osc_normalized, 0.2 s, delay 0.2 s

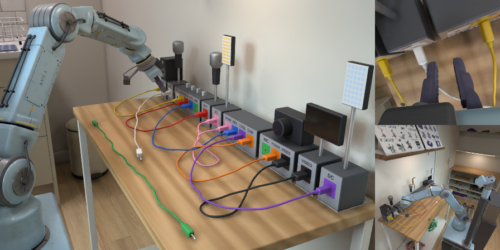R 599 326 872, 50 -8 -86, -17 -99 0, 21. Base. Camera 90 -912 1211, 42 84 -34, 90 -44 -1

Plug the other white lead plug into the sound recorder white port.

[-0.149, -0.264, -0.006, -0.005, 0.006, -0.310, 0.42, 0.000, 0.000, 0.000]
